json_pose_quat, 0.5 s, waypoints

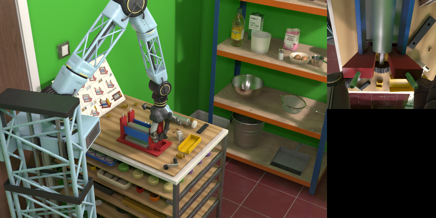R 450 -311 99, 3 1 -100, 95 -32 3, 54, tips 0 -40 176, 30 124 157, 0 38 178, -30 124 157. Base. Camera -1330 -820 1347, 83 23 -51, 27 -96 0
{"arm": {"position": [0.450, -0.311, 0.099], "rotation": [0.006, 0.813, 0.583, 0.013], "gripper": 0.054, "thumb": [0.000, -0.040, 0.176], "index": [0.030, 0.124, 0.157], "middle": [0.000, 0.038, 0.178], "ring": [-0.030, 0.124, 0.157]}, "base": [0.000, 0.000, 0.000]}

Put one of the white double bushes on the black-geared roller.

{"arm": {"position": [0.450, -0.311, 0.136], "gripper": 0.041, "thumb": [0.000, -0.033, 0.176], "index": [0.030, 0.124, 0.158], "middle": [0.000, 0.030, 0.178], "ring": [-0.030, 0.125, 0.157]}}
